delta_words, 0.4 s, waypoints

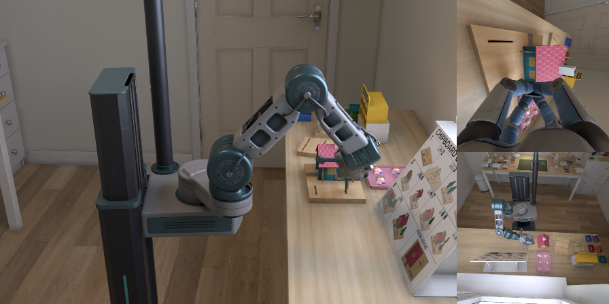R 351 750 1499, 6 56 82, 74 -58 34, 2, tips 0 -11 156, 11 0 156, 0 11 157, -11 0 156. Base. Camera 856, -1 42 91, 100 2 0

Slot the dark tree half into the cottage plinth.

R down 7 tipaway 0 close 2t500519489i470500477m499467474r531500477
